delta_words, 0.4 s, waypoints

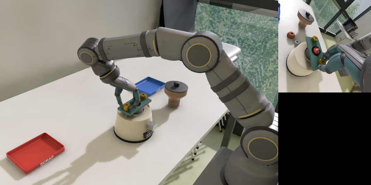R -13 462 712, 1 100 1, 100 -1 1, 16, tips 12 24 104, 20 54 106, 5 53 105. Base. Camera 1334, 3 50 87, 100 -6 0

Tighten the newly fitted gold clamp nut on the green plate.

R up 1 ccw 45 open 6t500497500i500503500m500503500 B500500500
